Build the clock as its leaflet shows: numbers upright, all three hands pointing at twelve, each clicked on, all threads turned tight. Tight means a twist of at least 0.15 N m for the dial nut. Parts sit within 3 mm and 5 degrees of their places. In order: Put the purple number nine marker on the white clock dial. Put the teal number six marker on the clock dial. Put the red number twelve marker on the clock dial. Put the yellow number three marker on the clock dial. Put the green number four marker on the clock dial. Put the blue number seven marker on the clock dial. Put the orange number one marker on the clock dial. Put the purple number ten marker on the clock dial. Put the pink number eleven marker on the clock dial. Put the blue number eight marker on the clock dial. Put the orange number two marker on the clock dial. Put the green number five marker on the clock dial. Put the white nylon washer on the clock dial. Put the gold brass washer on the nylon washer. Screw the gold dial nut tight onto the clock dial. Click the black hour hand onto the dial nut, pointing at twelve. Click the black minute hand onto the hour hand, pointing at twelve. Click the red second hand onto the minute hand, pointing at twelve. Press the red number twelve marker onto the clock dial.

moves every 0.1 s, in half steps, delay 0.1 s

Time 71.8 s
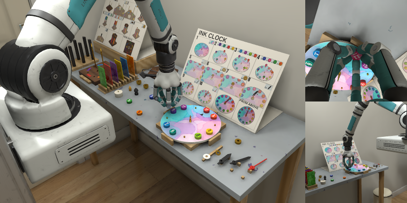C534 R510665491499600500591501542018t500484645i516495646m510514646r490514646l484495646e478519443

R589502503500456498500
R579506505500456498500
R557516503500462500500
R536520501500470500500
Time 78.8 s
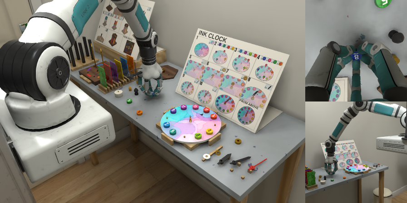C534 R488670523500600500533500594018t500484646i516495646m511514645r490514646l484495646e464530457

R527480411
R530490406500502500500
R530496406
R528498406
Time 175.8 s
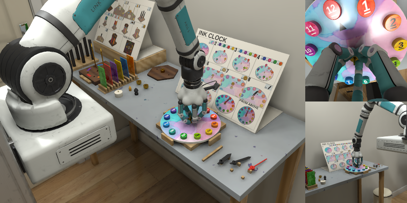C534 R525671471500600500445500417012t500488643i508495643m510504643r497519646l492488643e489520435

R498498500500500500500
Rm483486484
hold
hold
Ri481509485m484486485r504475485l518516485
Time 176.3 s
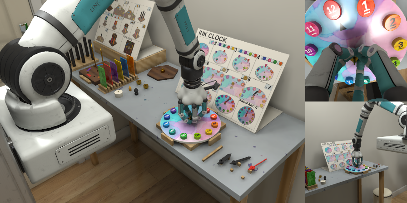C534 R526670471500600500445501417008t500489643i507495643m509505642r503514642l492489643e489520435

Rt500509495i486507490m487490491r500481491l513514490
R498498498500500500500t500505497i492506494m490495495r496485495l507512494
Rt500501499i498504498m493499498r493490499l501510498
Rt500501499i499504498m492499498r493490499l501510498
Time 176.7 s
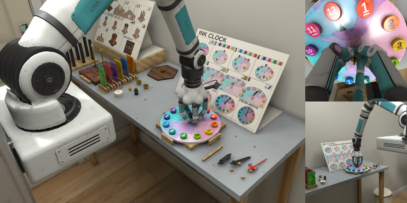C534 R526670471501600500444501417009t500488644i508495643m509506643r502515643l491490644e489520434

R496500499i498504497m491498497r493489497l502510497
Rt500503498i496505496m490496496r494487496l504510496
R494502499t500504497i495505496m490495495r495486495l506510495
Ri494505495m490494494r496485495l507510494
R492502499t500504497m490494494r498486494l508509494
R486504499t500500499i500504498m493499497r495490497l503507497
R480508500500498502500t500492502i510501502m498507501r489498501l493504501
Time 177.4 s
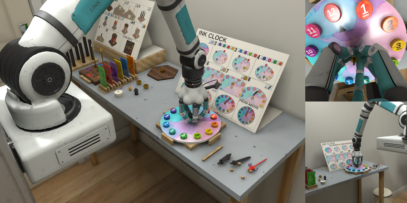C534 R526670471501600500444501417009t500488643i509495643m507505644r501516643l489490644e489520434

Rt500488503i517499504m503513503r483504504l486502504
Rt500488503i516499504m503513503r482504504l485502504
Rt500493502m503515504r481504505l487502504
R496502501i504499501m503510502r489501502l494502501
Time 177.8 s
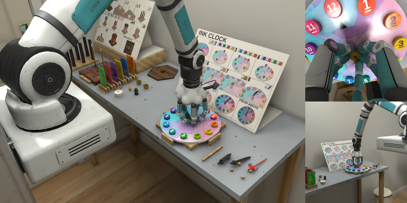C534 R524671471500600500445500416028t500476646i524494646m510516646r488519646l477492647e488520435

Ri500499500m503506500r497500500l497501500
R499498496500492500500t500501500i498499500m503504500r500499500l499501500
R499498496500456500500m503502500r503499500l501500500
R500496498500416500500i498500500m501499500
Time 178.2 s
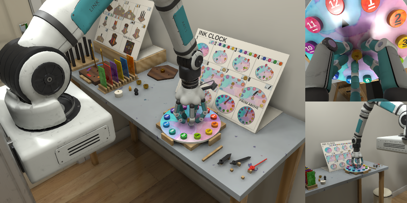C534 R524671471500600500450500413035t500475646i525493647m514522647r483519647l475493647e488520435

R500496498500396500500m499497500l502500500
R500498498500392500500i499500500r501500500
R500500498500392500500i499500500l501500500
R500502498500400500500t500501500m499498500r502499500l502500500
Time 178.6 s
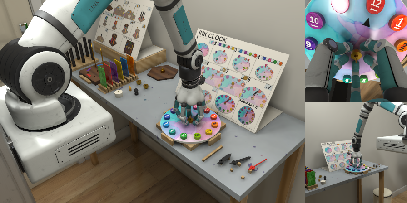C534 R524671471500600500524500403032t500476646i524493647m513520647r485519647l477493647e488520435

R498502498500438500500t500504500i496501500m498496500r504496500l505501500
R498500498500478502500t500508500i492502500m496493500r506493500l508502500
Rt500510500i489503500m495491500r507492500l510503500
Rt500504500i495501500m497495500r504496500l505502500
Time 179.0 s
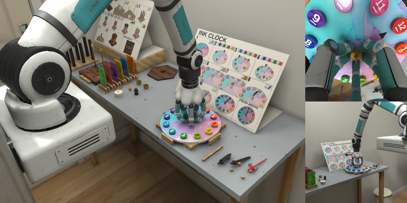C534 R524671471500600499559500419022t500481646i519494647m511516647r488515647l482494647e488520435

Rt500499500i495502500m500499500r500500499l501500500
Rt500506497i493502496m495493495r506493495l508503495
Rt500514492i482506489m488484488r513483488l519506488
Rt500521488i474508481m483476480r519475480l529509480
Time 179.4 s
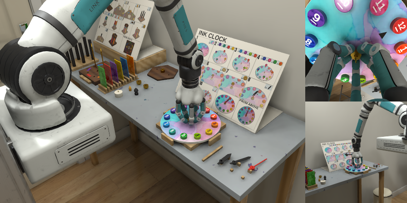C534 R524671471500600499559500419019t500483646i515495647m510514647r489515647l484495647e488520435

Rt500521487i473509480m482475479r519474478l530510478
R498500498502504500500
R498500498502524500500
R500500498500544500500l529509479
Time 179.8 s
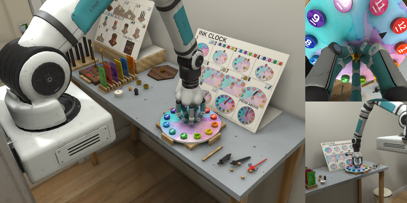C534 R524671471500600500553500415016t500485646i514494646m509513646r491514647l485496646e488520435

R500500498500552498500i475511480r516474479l529508479
R500500498500554498500
R500500498500556500500i476515480m479479479r514473479l530503479
R500500498502554500500i476517481m477480480l530500480
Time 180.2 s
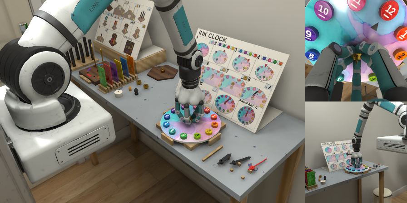C534 R524671471500600499517499401016t500485646i513491646m513510646r493514646l485500646e488520436

R500500498502554500500i477518480m475481479l530497480
R500500498500556500500i478520480m474483479r511472480l530495480
R500500498500556500500i478522480m472484479r509471480l530492480
R500500498500556500500i479523480m470485479r508470480l531491480
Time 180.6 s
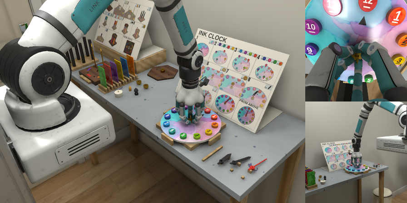C534 R524671472500600500478500403016t500486646i512490646m515508646r496516646l487495646e488520436

R499500496500556500500i479523481m469486479r506468480l528500480
R495500495500552500500t500517489i481517484m472487481r507467479l521515484
R490500498500532500500i484514487m476490484r508465478l520520483
R488502500500512500500i480507485m481493489r510466477
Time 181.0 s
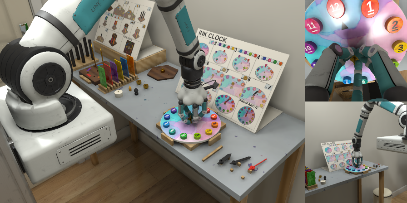C534 R526671471500600500446500416012t500488644i508497643m508505643r493518648l493488644e489520435

Rm484484484r515470478
Rm484484483
R498498500500500500500
hold
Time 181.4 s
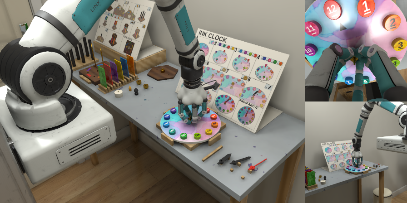C534 R526671471501600500445500416011t500489644i507496642m508506644r497519647l493488644e489520435

hold
hold
R498498498500500500500
hold
R498498500i483508486m484483483l519518483
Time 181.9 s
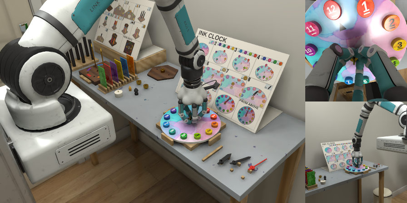C534 R526670471501600500445501416008t500489644i506496642m507506643r501515644l492489644e489519434

R496502499t500515489m484484484
Ri484508486m483484484r508475482l519515483
R490504498t500512491i488507489m485487487r506477485l515514486
R484508501500500502500t500501497i502503498m492497496r498488494l503510495
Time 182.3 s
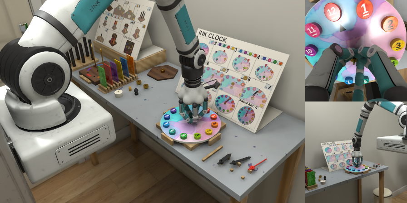C534 R526670471501600500445501416007t500489644i506496641m507506643r501515644l491490644e489519435

R482508501t500490502i516498504m500510503r488501501l488505502
R482508499t500487502i520498505m501514503r484505503l483503503
Rm500513503r483505503l484504504
Ri510499503m499511503r484504504l488503503
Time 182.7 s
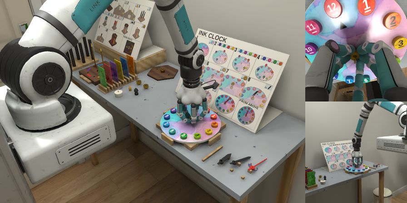C534 R524671471500600499445500417025t500478645i523494645m509516646r490519645l477493646e488520435

Rt500498501i503499501m502505501r492501502l497501501
Ri499499501m503503501r498499501
Rm504502500l500499501
R500498498m503500500r501499500l501499501
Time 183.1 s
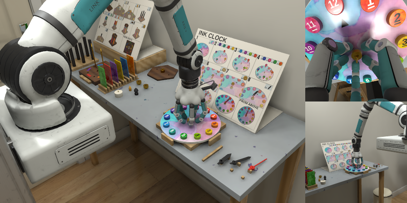C534 R524671471500600500445500417033t500476646i525493647m511520647r484520647l475494647e488520435

Ri498500500r502499500l502498501
Rm500499500l503498500
R500498498500472500500t500501500m500499500
R501498496500432500500l502498500
R501498496500406500500i499500500l501500500
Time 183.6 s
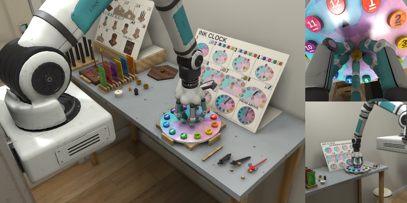C534 R524671471500600500458500409031t500476646i524493647m513519647r486519647l478492647e488520435

R500498498500398500500l500501500
R498498498500398502500m501500500
R498498498500398502500
R500498498502398500500
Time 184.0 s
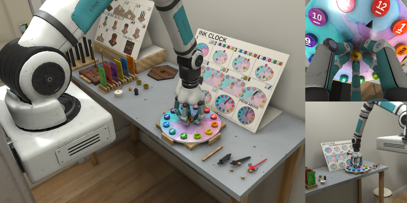C534 R524671471500600499532499405031t500477646i523493647m513519647r486519647l478493647e488520435

R500498498502398500500
R501498496500398500500
R500500498500400500500
R498502498500426500500
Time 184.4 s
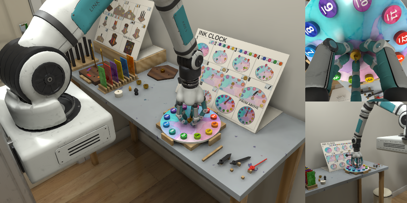C534 R524671471500600500589500454031t500477646i523493647m514519647r486519647l478493647e488520435

R498502498500466500500l499500500
Ri500499500l499500500
hold
Ri499498500r501500500l500501500
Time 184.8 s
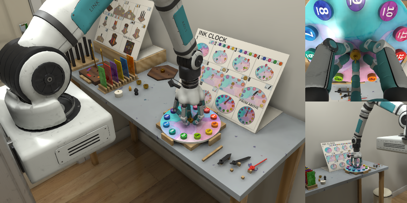C534 R524671471500600500597499477031t500477646i522493646m514519647r486518647l478493647e488520435

Rt500503500i496500500m498497500r503497500l504502500
Rt500507500i493502500m496494500r505494500l507503500
Rt500510500i490503500m494492500r507492500l510503500
Rt500505500i495502500m497496500r504496500l505502500
Rt500499500i495502500m497495500r500499500l500500499
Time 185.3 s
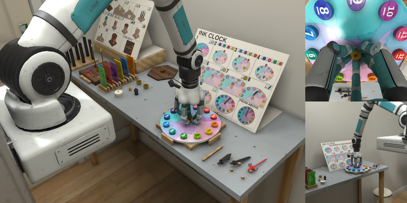C534 R524671471500600499597499477019t500482648i516495648m510514647r490515648l483495648e488520435

Rt500505497i493502496m496494496r505493495l508503495
Rt500513493i484505490m490486490r511485489l518506489
R499502496t500519489i477508483m486481483r517478482l527508482
R499500496500510500500t500518489i477508483m486480483r516478482l527508482
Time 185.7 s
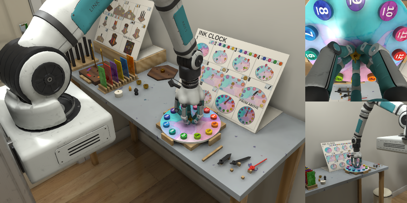C534 R524671471500600499597499477016t500484646i514495646m508512646r491514647l484495647e488520435

R499500496500526500500
R499500496502536500500i478509484m487481484r513477483
R498500498502538500500i478510484l526506483
R498500498500540500500i478512484m484482485r510476484l526504484
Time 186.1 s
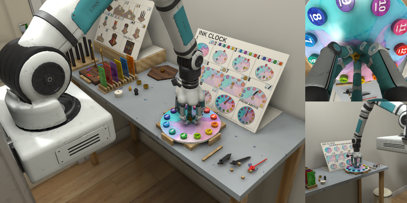C534 R524671471500600500590500455015t500484646i513492646m511511646r494515646l484498646e488520435

R498500498500540500500
R500500498500540500500i479515484m482484485r507474484l527500484
R500500498500540500500i480516484r505473484l527498484
R498500498500532500500i480518484m480486485r504472484l528496484
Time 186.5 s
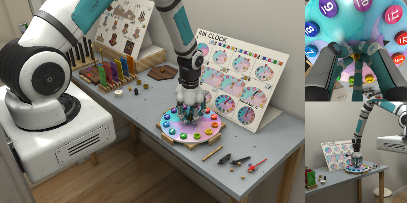C534 R524671471500600499573500432016t500484646i513490646m513509646r496516646l484500646e488520435

R498500498500522500500i480519483m478486484l528494483
R498500498500516500500i480520483m477487484l528492484
R498500498500516500500i481521483m476488484l528491484
R500498498500500500500i481522483l528490484
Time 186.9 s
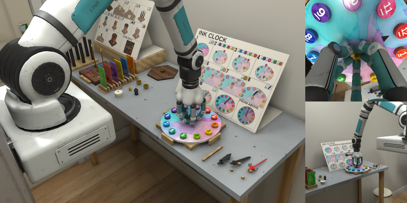C534 R524671471500600499563500423016t500484646i513490646m513509646r492513646l484500646e488520435

Rm475489484l529489483
Ri480522483m475489484l529488483
Ri478512484m475489484r510477484
Ri477507484m475489484l529489482
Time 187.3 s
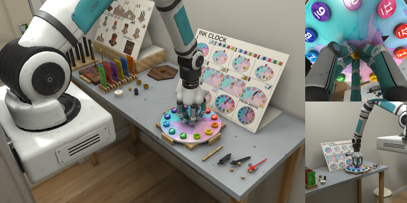C534 R524671470499600499566500425014t500483646i513509643m504514645r491510645l486497646e488520435

Rt500519489i480492490m486485487r510482487l528492483
R503498505500512498500t500519489i483490492m500480489r518492488l518519484
R503498505500526498500t500519488i483489492m503483492r518495490l519521483
R503498507502534498500i482489491
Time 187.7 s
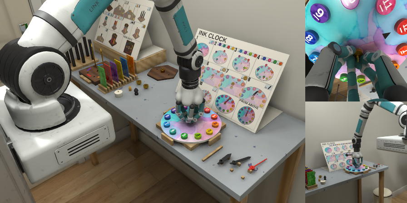C534 R523671471500600499559499419010t500485645i507514638m492509638r489497639l492487644e488520435

R503500507502536498500t500519488i481489490m502482491r518493489
R503500505500538498500m501481490
R503500505500538500500t500497501i504482508m516501508r504513507l493507503
R503502505502528500500t500502499i499483505m513498505r506510504l499509500
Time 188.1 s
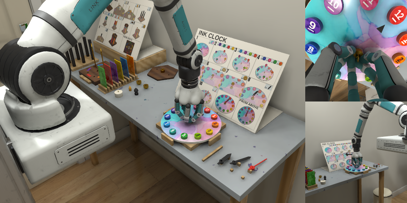C534 R523671471500600498535499406011t500484646i509514640m493510640r488498641l491488644e488520436

R504502503502514498500t500510494i489486497m507489498r513501496l510513492
Rt500519488i478490488m499480489r519490486l523516482
Rt500521487i476492485m497478486r520487483l525515480
R500500498500500500500r520488484
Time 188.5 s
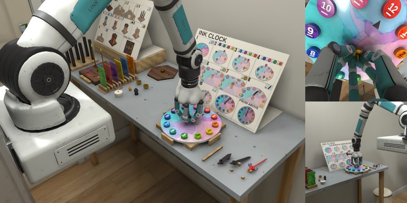C534 R523670471500600498529498404010t500484646i510513641m495511641r489501642l491491645e488520436

hold
Rl522515482
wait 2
R498498498500500500500
Rm498479487l521515482
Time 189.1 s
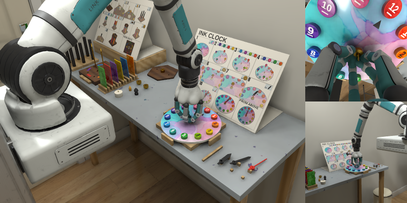C534 R523670471500600498529498404009t500484646i510513641m495510641r490500642l491490644e488519436

Rl520515482
R501498496m499479487r520489486
R502500498t500512492i484496491m498488492r513491491l513510489
R504502501502500500500t500502498i497499498m502497498r506498498l501503498
R505504505504500499500t500496500i507495502m509503502r502507502l492501501
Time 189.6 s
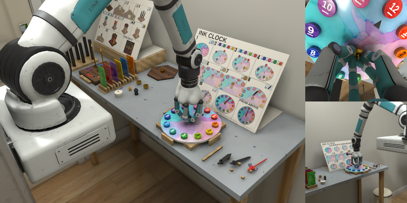C534 R523670471500600498529498404009t500484646i510514641m495510641r490500642l491490644e488520435

R505504505t500493500i511488504m513508504r499512503l488501501
Rt500491500i514487505m520507505r498514503l486500501
Rt500494500i513480506m521506506r498516504l489501501
Rt500498501i511480506m517505505r498516504l494502501
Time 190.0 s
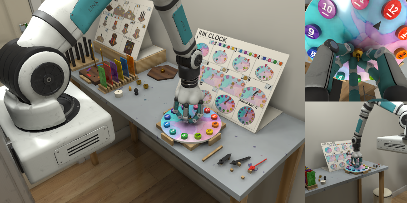C534 R523671471500600499529499404023t500476646i520505643m506518644r487508644l479490645e488520436

Ri503489502m510502503r500514503
Rt500499501i501496501m503502501r501506501l497502501
Rt500506497i488503495m493491495r508490495l508504496
Rt500514492i478508488m485482488r514479487l519507489
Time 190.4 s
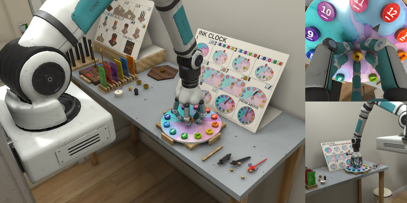C534 R524671472500600499529499404036t500475647i525491647m518520647r487522647l474492646e488520436

Rt500518490i474509484m482478484r516475483l525508485
Rt500512494i483506490m488486489r512481487l517505490
Rt500504498i490506494m492492494r510487491l506501497
R500498498t500500501i495505498m495496497r508491494l503499500
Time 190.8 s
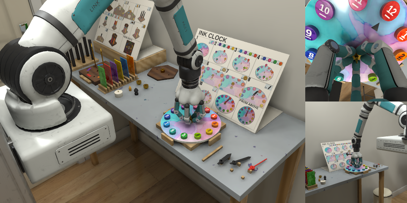C534 R524671471500600499529499404013t500487640i513493641m510511641r490512643l486497640e488520435

R500502500t500495503i497503499m497499500r505496497l501499501
R500502500500490500500t500494504i499503500m498501501r503498499l499499502
R500504500502458500500t500492504i503501501m500504502r501501500l495498503
R500506500502440500500
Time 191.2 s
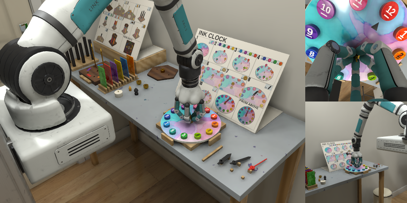C534 R524670471500600499536499407014t500484643i514494642m509511642r490511643l487496642e488520435

R500506498502460500500
hold
hold
hold
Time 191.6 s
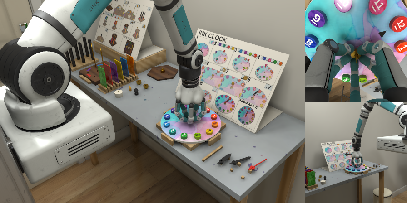C534 R524671471500600500557500418019t500480645i516494643m509514642r488510642l482494644e488520435

hold
hold
hold
hold
hold
hold
hold
R502502500
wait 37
R500504500500506498500
R500504500500526498500
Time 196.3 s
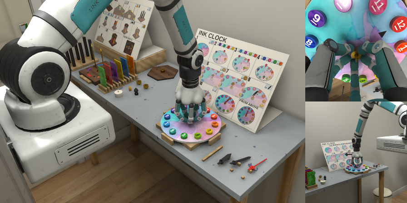C534 R524671471500600500556500417020t500480645i517494643m510515643r488510642l482494644e488520435

R500502500502544500500
R502502500502552500500r503501501
R502502498500554500500
R500502500500554500500
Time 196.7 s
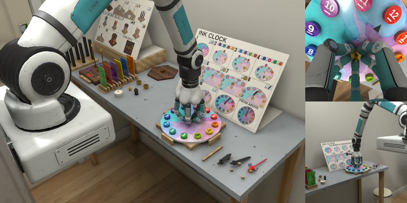C534 R524671471500600500528500404020t500480645i517494643m510515643r490512643l482494644e488520435

R500504500502554498500
R500504500502554498500
R500502500500554500500
R500502500500554500500
